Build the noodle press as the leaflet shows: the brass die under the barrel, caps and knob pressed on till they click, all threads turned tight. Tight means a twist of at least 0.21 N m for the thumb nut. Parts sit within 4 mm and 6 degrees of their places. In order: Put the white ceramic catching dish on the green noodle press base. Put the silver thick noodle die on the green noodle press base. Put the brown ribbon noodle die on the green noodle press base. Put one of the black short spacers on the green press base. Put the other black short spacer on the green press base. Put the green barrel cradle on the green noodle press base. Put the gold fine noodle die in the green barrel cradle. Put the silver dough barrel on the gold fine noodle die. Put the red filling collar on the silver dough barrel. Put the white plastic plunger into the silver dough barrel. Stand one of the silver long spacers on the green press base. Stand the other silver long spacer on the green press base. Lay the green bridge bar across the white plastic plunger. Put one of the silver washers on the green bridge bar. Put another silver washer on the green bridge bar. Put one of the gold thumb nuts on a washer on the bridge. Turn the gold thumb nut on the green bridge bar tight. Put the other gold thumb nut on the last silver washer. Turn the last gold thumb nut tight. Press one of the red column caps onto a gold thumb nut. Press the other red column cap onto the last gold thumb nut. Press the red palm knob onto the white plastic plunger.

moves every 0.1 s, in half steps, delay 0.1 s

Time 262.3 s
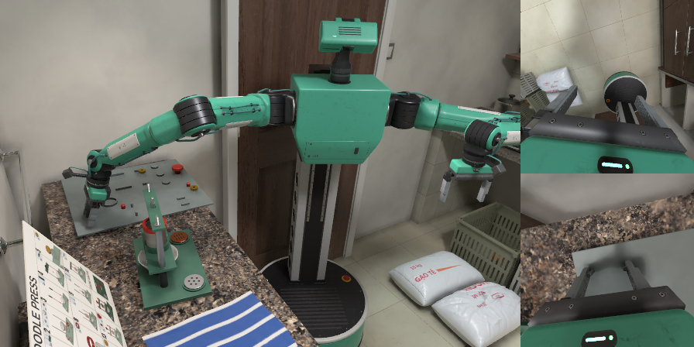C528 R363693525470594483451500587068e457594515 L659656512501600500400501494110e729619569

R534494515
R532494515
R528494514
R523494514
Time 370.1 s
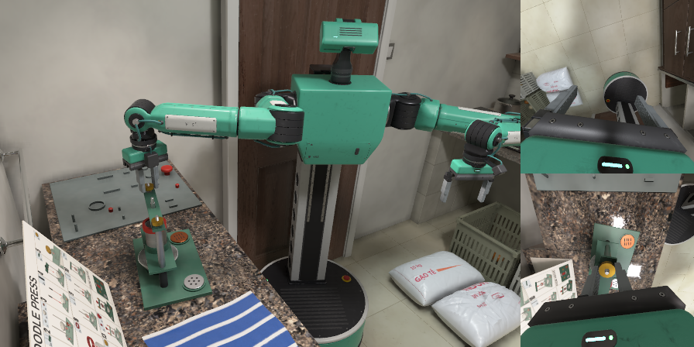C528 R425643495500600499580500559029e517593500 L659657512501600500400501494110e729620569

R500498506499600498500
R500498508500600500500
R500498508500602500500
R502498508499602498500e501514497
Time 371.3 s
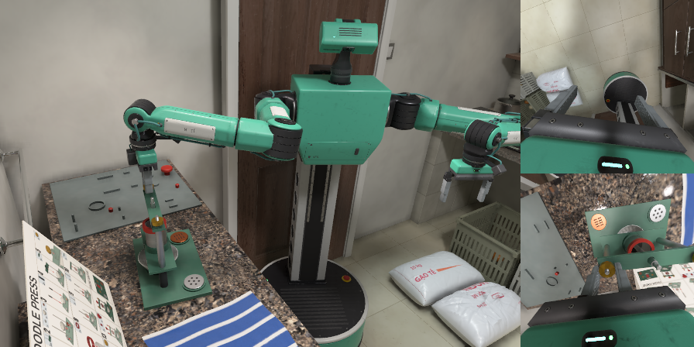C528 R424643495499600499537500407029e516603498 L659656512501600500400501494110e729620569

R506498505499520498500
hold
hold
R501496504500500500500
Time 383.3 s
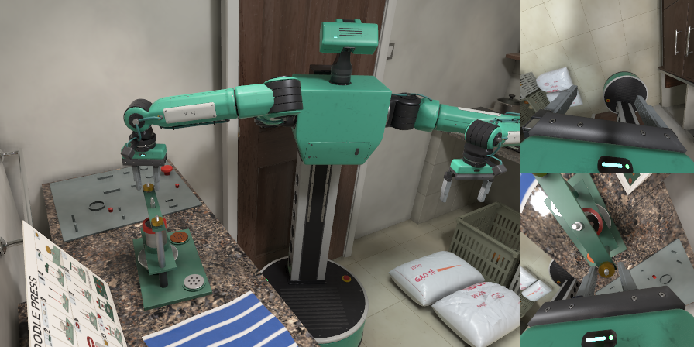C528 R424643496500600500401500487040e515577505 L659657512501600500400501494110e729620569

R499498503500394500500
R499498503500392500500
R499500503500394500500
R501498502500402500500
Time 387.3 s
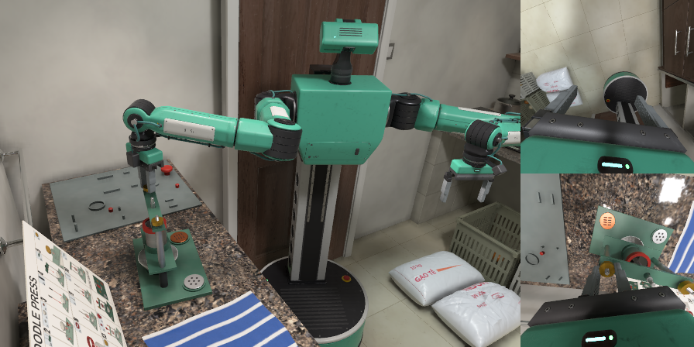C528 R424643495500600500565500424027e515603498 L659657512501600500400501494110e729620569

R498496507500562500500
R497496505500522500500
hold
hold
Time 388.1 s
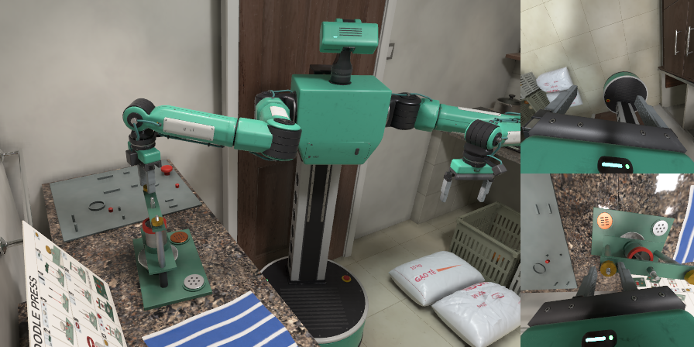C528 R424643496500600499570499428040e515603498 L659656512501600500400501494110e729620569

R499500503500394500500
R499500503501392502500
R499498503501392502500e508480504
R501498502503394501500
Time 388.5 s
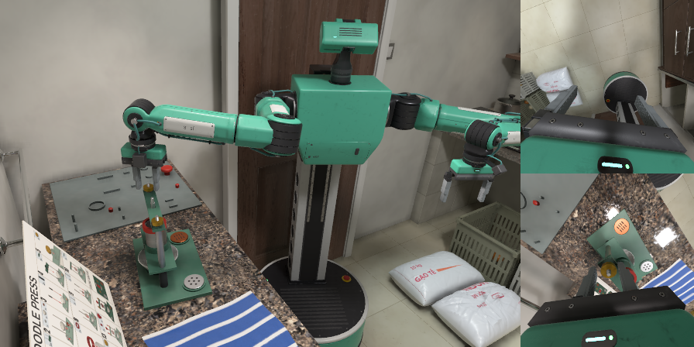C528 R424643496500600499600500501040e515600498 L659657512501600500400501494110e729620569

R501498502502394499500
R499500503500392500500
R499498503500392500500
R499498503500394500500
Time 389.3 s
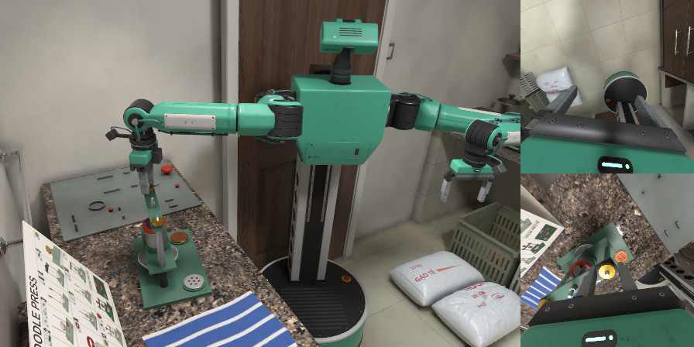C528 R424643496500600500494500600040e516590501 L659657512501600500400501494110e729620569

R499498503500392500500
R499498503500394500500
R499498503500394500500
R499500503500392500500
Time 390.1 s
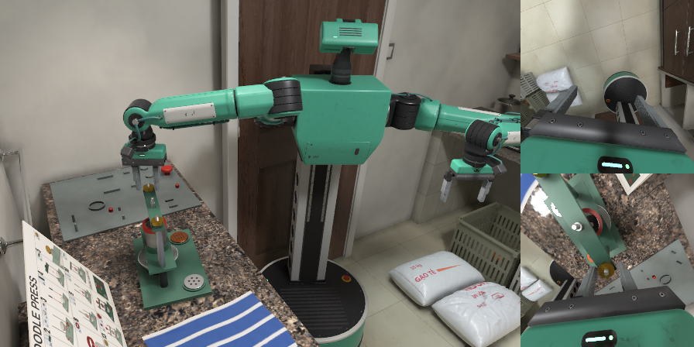C528 R424643496500600499401500487040e515577505 L659656512501600500400501494110e729620569

R499500503500392500500
R501498502500394500500
R499498503500394500500
R499498503500400500500
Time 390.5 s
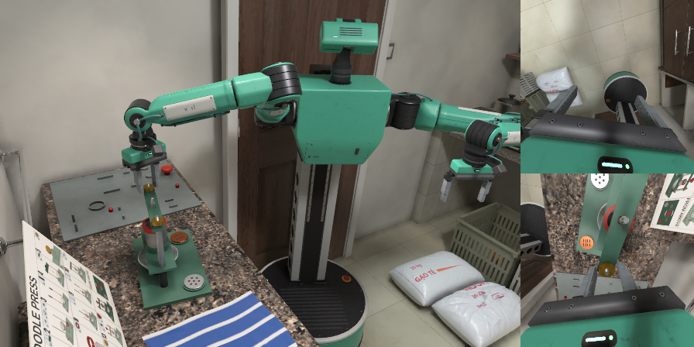C528 R424643496500600499449499414040e513567510 L659657512501600500400501494110e729620569

R499498503500438500500
R499498503500478500500
R499500503
hold
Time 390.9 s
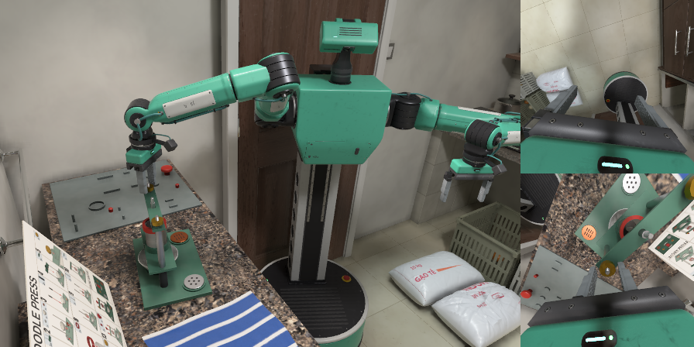C528 R424643496500600499475499403040e512564512 L659656512501600500400501494110e729620569

R501500502500508500460
R499498503500546500500
R499498503500586500500
R499498503498604501500
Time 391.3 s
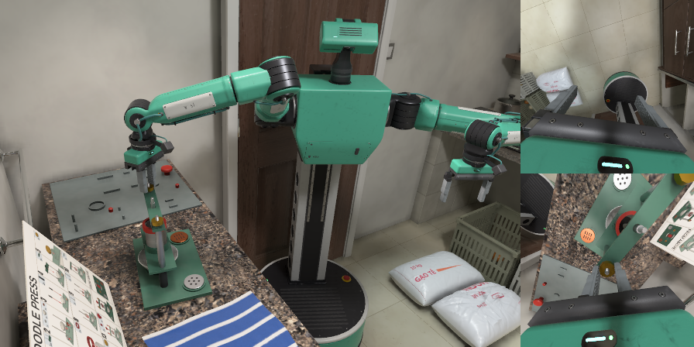C528 R424643496500600500444500417027e513568510 L659657512501600500400501494110e729620569

R499498503498608501500
R499498503498608501500
R498498501498602501500
R496498501498578501500
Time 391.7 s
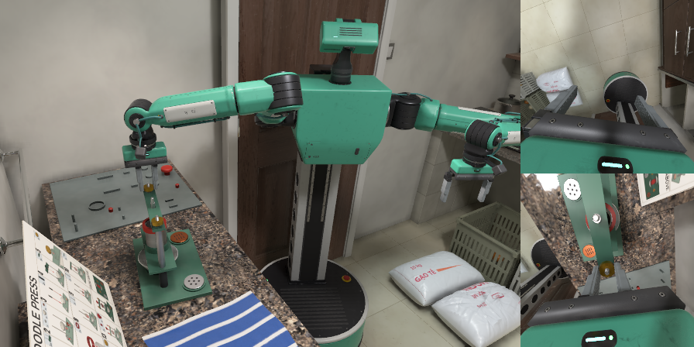C528 R424643496500600500404500473027e515574506 L659657512501600500400501494110e729620569

R496498501498550501500
R496498501500538500500
R496498501500536500500
R496498501498534501500
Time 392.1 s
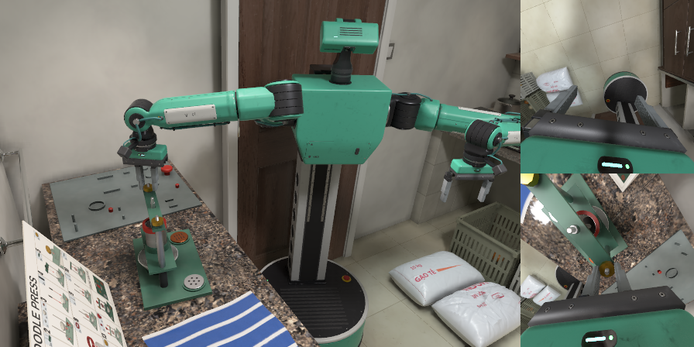C528 R424643496500600500401500513027e516579504 L659657512501600500400501494110e729620569

R496498501498540501500
R494498502498566501500
R494498502498592501500
R494498502498604501500
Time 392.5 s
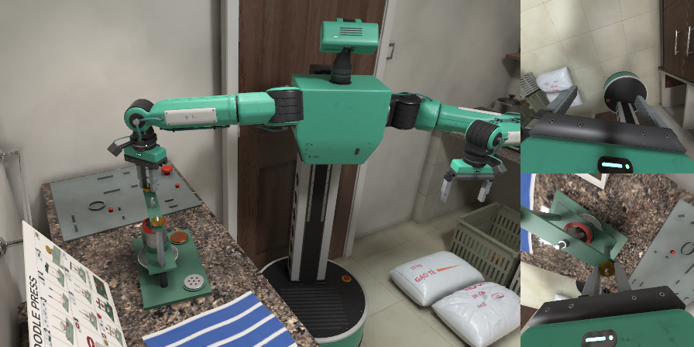C528 R425643496500600500415500552027e516582503 L659657512501600500400501494110e729620569

R494498502498608501500
R492498502498608501500
R492496502498602501500
R492496502498578501500
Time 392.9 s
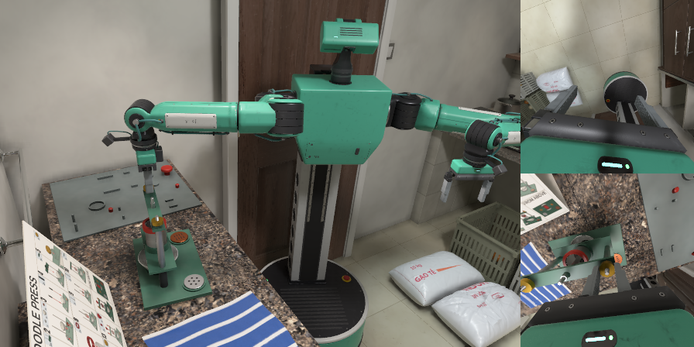C528 R425643496500600500479500598027e517588501 L659657512501600500400501494110e729620569

R493496504498550501500
R493496504498538501500e500502500
R493496504500536500500
R493496504500536500500
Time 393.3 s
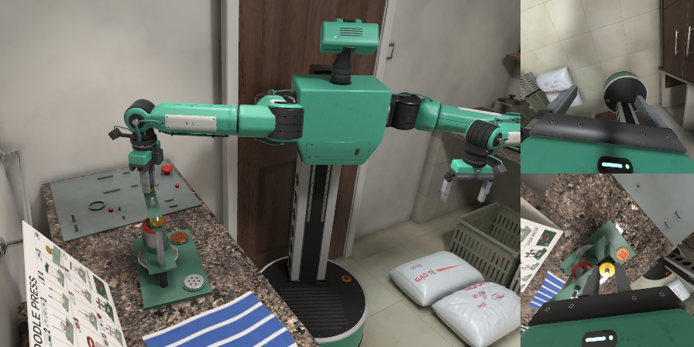C528 R425643495500600500518500598027e517591500 L659657512501600500400501494110e729620569

R491496505498540501500
R491496505498566501500
R491496505501594502500
R492496507501606502500
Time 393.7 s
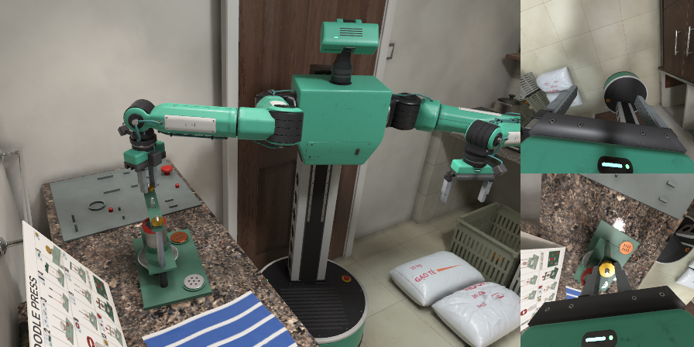C528 R425643495501600499557500582027e516593500 L659657512501600500400501494110e729620569

R494496506501602502500
R494496506500578500500
R494496508500550500500
R494496508501538502500
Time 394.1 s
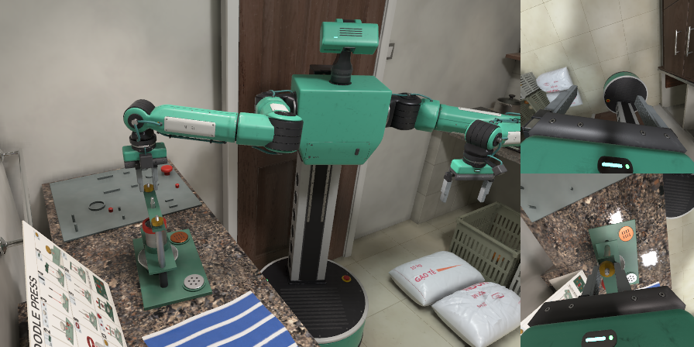C528 R425644495500600499595500530027e516598499 L659657512501600500400501494110e729620569

R494496508501536502500
R494496508500536500500
R494496508500540500500
R494496508500566500500
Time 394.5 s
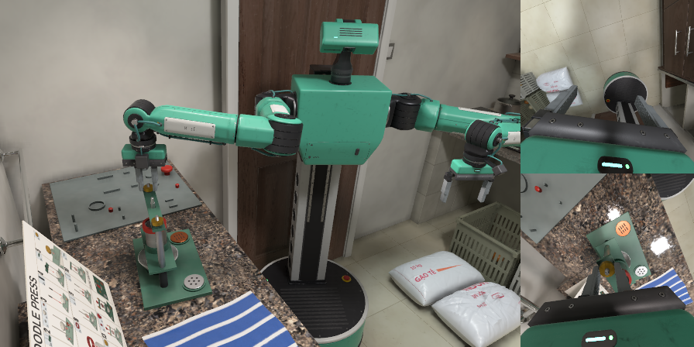C528 R425644495500600499600500499027e516600498 L659657512501600500400501494110e729620569

R494496508500594500500
R496496508500604500500e499510498
R496496508500608500500
R496496508500608500500
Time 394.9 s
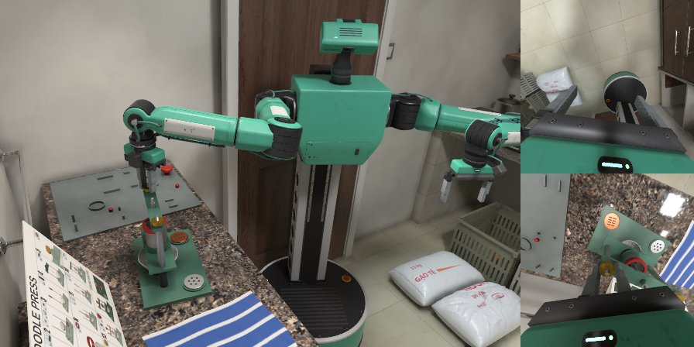C528 R424644495500600499572500431027e515602498 L659657512501600500400501494110e729620569

R496496508500600500500
R498496507500564500500
hold
hold
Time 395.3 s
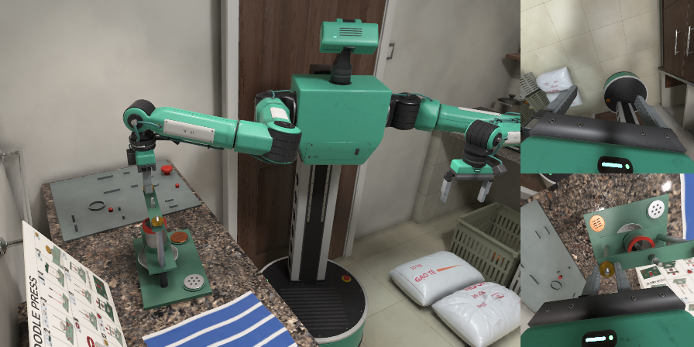C528 R424644495500600500532500405027e515605497 L659657512501600500400501494110e729620569

hold
R499498503500500500500
hold
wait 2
R499496504500454500513
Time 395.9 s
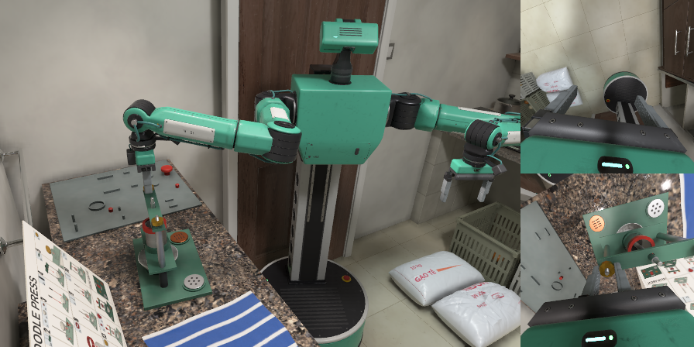C528 R424644495500600500531500405027e515605497 L659657512501600500400501494110e729620569

R497496505500408500500
R498496507500394500500
R499498504500394500500
R499498503500392500500
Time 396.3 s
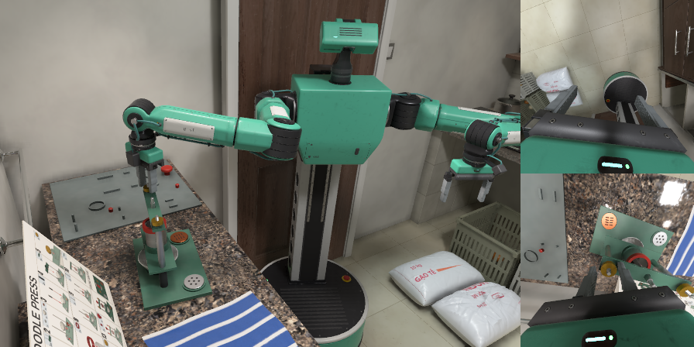C528 R424643496500600499587500451040e515602498 L659656512501600500400501494110e729620569

R498498501501392502500
R499500503501394502500
R501500502502394499500e501480504
R501498502502392499500
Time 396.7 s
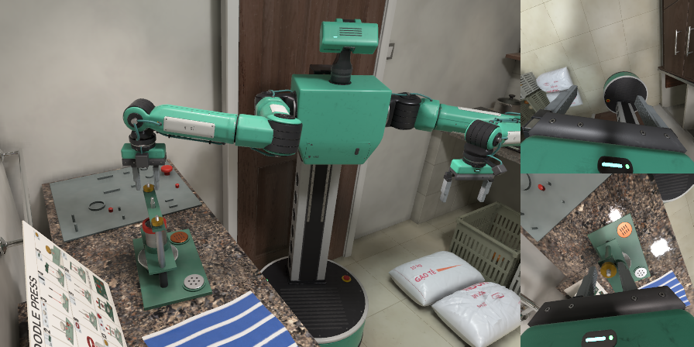C528 R424643496500600499598500520040e516600498 L659657512501600500400501494110e729620569

R499498503500392500500
R499498503501392502500
R499498503500392500500
R501500502500392500500
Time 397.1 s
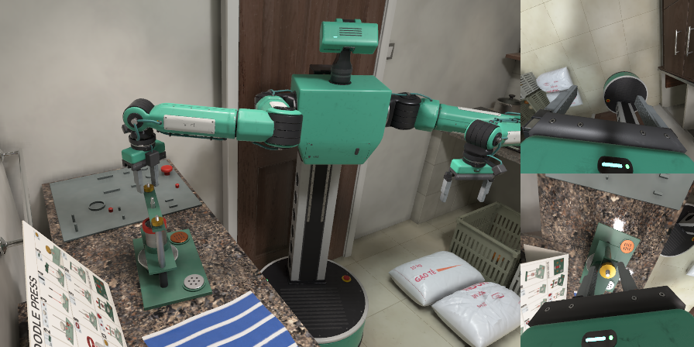C528 R424643496500600500552500585040e516595499 L659657512501600500400501494110e729620569

R499500503500394500500
R499498503500394500500e502474508
R499498503500392500500
R499498503500392500500
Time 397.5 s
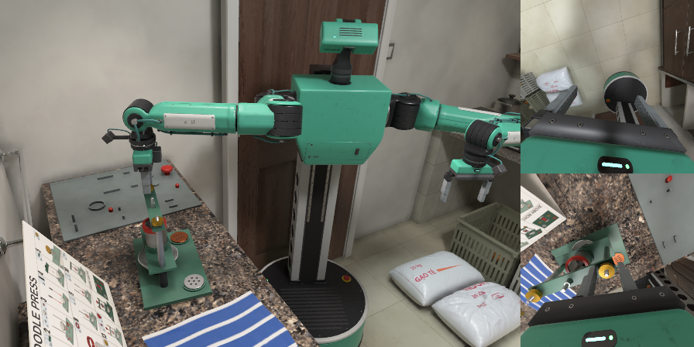C528 R424643496500600500464500593040e516588501 L659657512501600500400501494110e729620569

R499498503501394502500
R501500502500394500500
R501500502500392500500
R499498503500394500500
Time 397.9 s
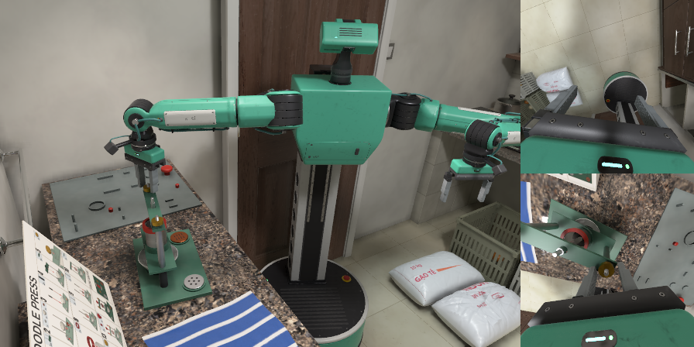C528 R424643496500600500412500547040e516584502 L659657512501600500400501494110e729620569

R499498503500394500500e496464514
R499498503500392500500
R499498503500392500500
R499498503500392500500
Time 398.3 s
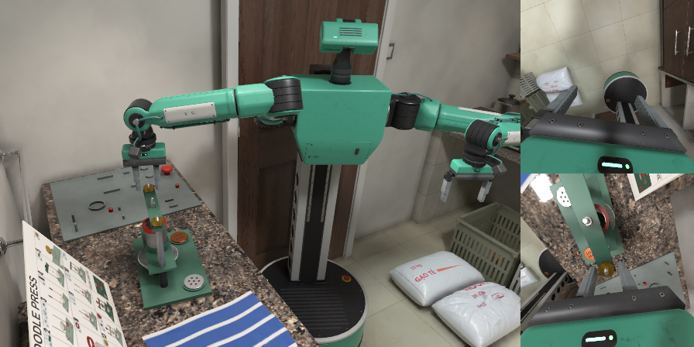C528 R424643496500600499405500468040e515576505 L659657512501600500400501494110e729620569

R499498503500394500500
R501500502500394500500
R501500502500400500500
R499498503500438500500
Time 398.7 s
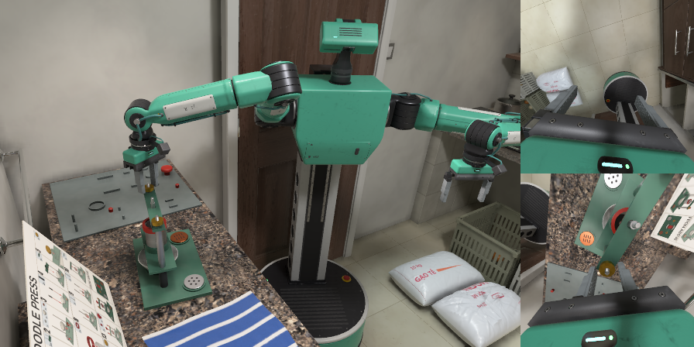C528 R424643496500600499457499410040e513568509 L659657512501600500400501494110e729620569

R499498503500478500500
hold
hold
R499498503500546500460
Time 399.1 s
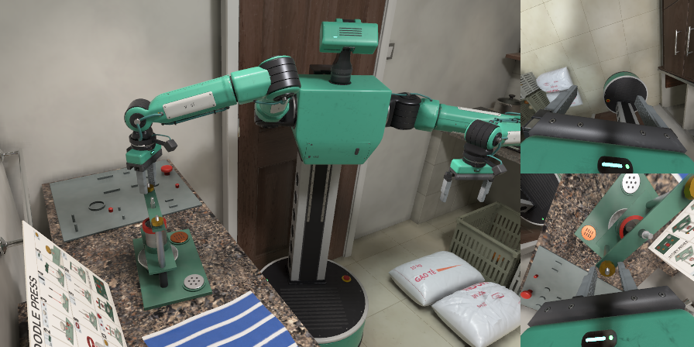C528 R424643496500600499475499403040e512566511 L659657512501600500400501494110e729620569

R499498503500592500500
R499500503500606500500
R499500503500606500500
R499500503498608501500
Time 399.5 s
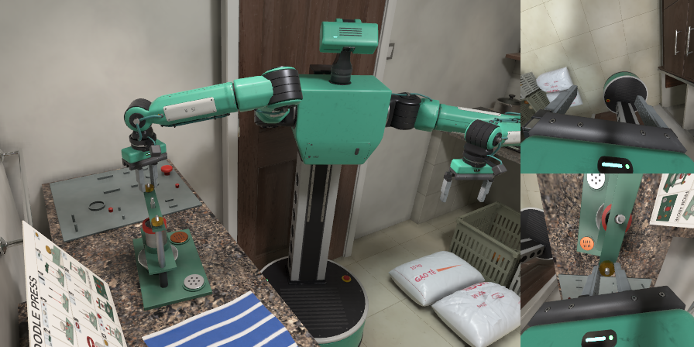C528 R424643496500600500416500446027e515573507 L659657512501600500400501494110e729620569

R496500501498608501500
R496500501500608500500
R496500501500608500500
R496500501500608500500
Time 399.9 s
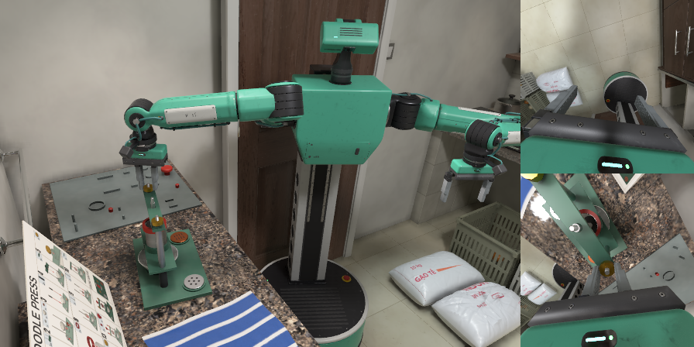C528 R424643496500600500401500514027e516579504 L659657512501600500400501494110e729620569

R494498502498602501500
R494498502498578501500
R494498502498550501500
R494498502498538501500
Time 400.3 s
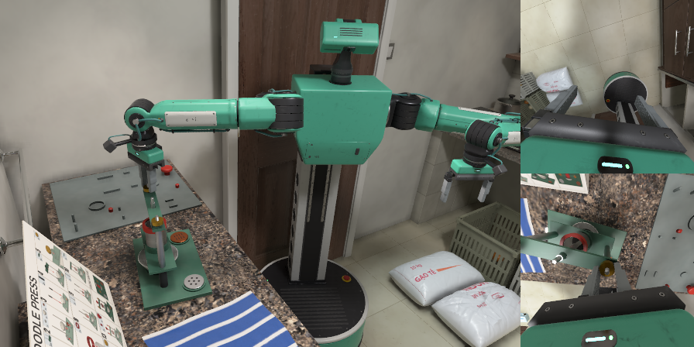C528 R425643496500600500431500572027e516586502 L659657512501600500400501494110e729620569

R492498502498536501500
R492498502498536501500
R492498502498540501500
R492498502498566501500
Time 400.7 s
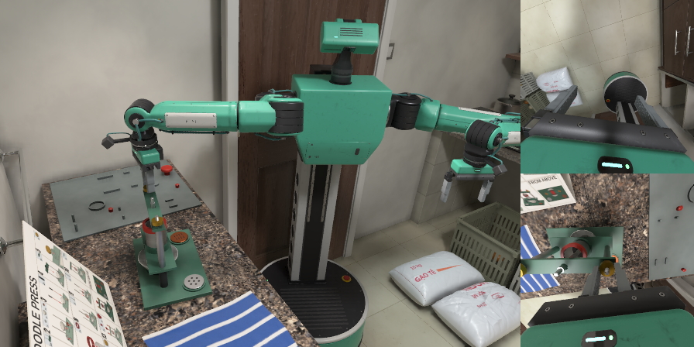C528 R425643496500600500453500588027e516588501 L659657512501600500400501494110e729620569

R492498502498592501500
R492498502498604501500
R493498504498608501500e498520494
R491498505498608501500e496520495
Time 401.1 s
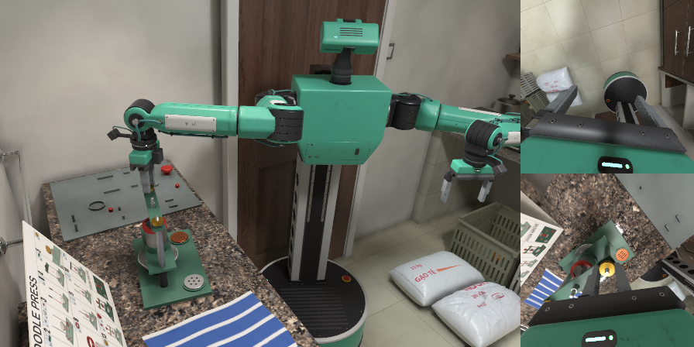C528 R425643495500600499520500598027e516592500 L659657512501600500400501494110e729620569

R491498505500608500500e496520495
R492498507501608502500
R494498506501608502500
R494498506500608500500
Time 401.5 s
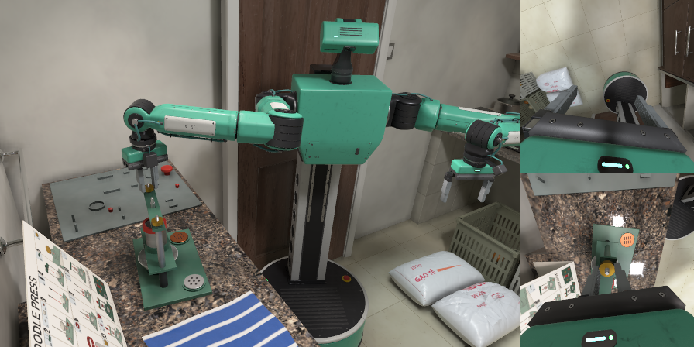C528 R425643495500600499585500553027e516596499 L659657512501600500400501494110e729620569

R494498506500608500500
R494498508500610500500
R499500503500500500500
hold
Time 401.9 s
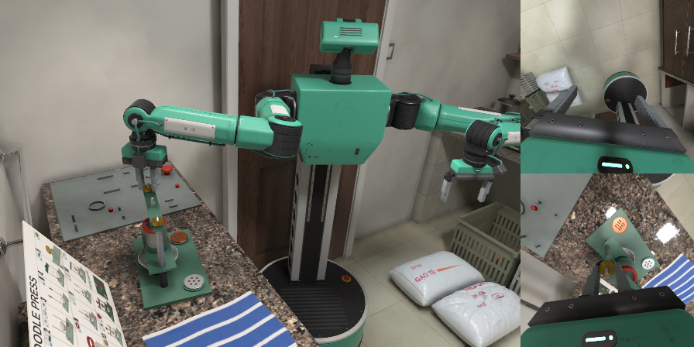C528 R424643495500600499599500484027e516601498 L659657512501600500400501494110e729620569

hold
hold
hold
R497500503500502500500
R497500503500514500500
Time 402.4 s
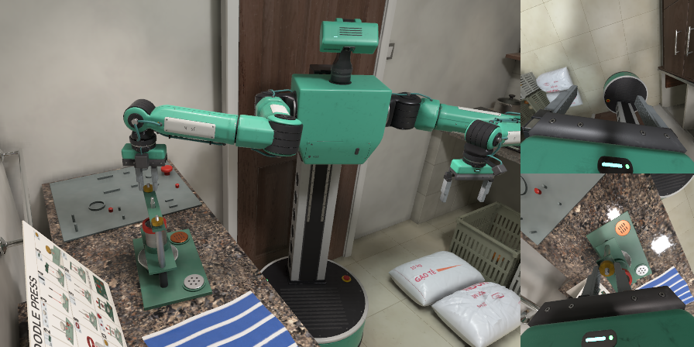C528 R425643495500600499600500504027e516600498 L659657512501600500400501494110e729620569

R497500503500526500500
R499500503500520500500
hold
hold
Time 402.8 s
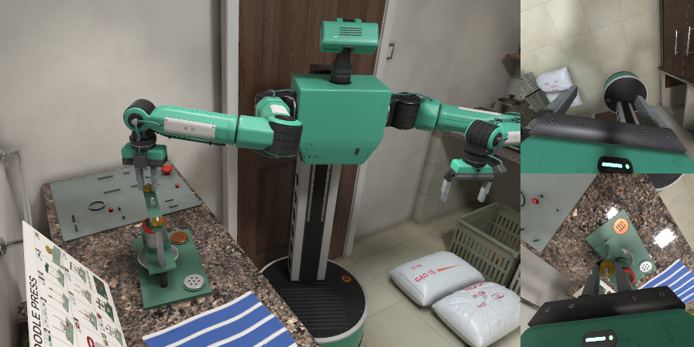C528 R424643495500600499600500492027e516601498 L659657512501600500400501494110e729620569

R499500503500512500500
R499500503500520500500
R499500503500516500500
hold
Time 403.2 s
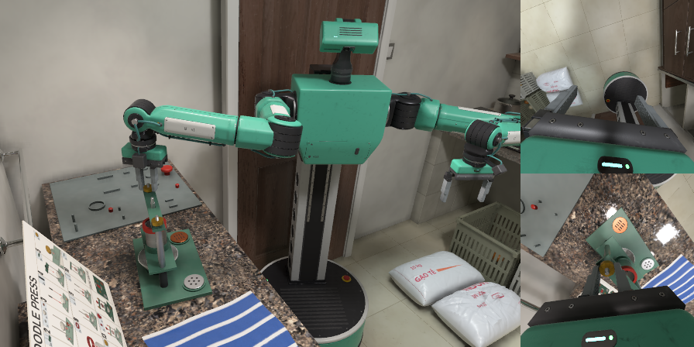C528 R424643495500600499599500484027e516601498 L659657512501600500400501494110e729620569

hold
R499500503500502500519
hold
R499498503
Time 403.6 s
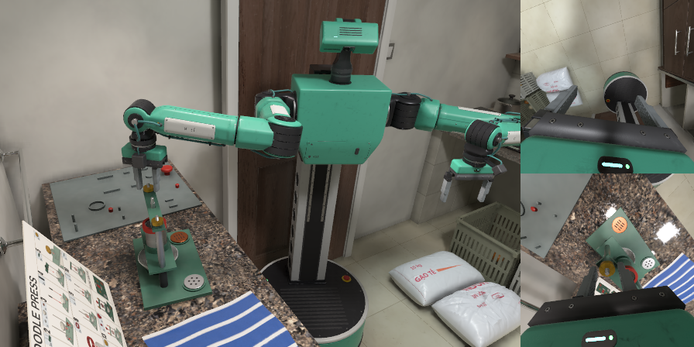C528 R424643495500600499599500483046e516601498 L659657512501600500400501494110e729620569

hold
R499494503
R499480503
R499462503
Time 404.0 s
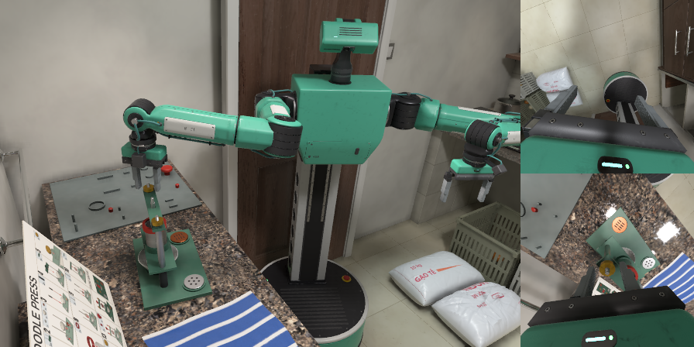C528 R424643495500600499599500483046e516601498 L659657512501600500400501494110e729620569

R494442508500496500500
R488432514500490500500
R475452527499478498500
R463484537500470500500
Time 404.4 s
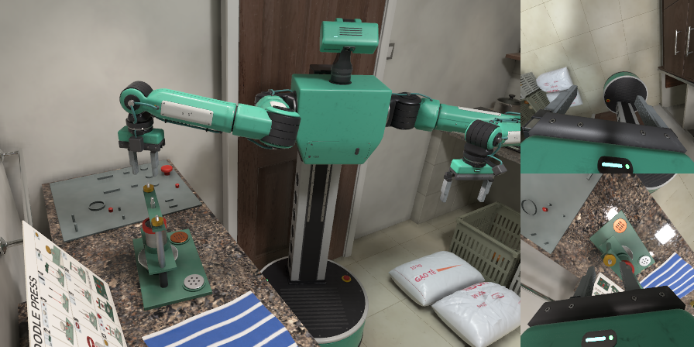C528 R423630497500600499599500489046e514595499 L659657512501600500400501494110e729620569

R458516540500466500500
R456536541500464500500
R459546542500464500500
R459550542500466500500
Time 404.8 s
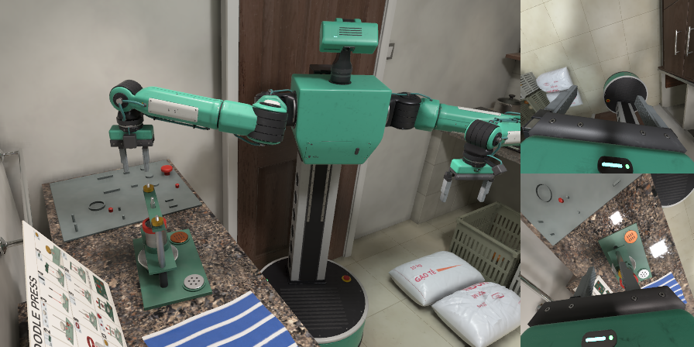C528 R414635505501600499599499515046e505593500 L659656512501600500400501494110e729620569

R459552542500466500500
R461552542501464502500
R461552542501464502500e461512504
R461552542500466500500
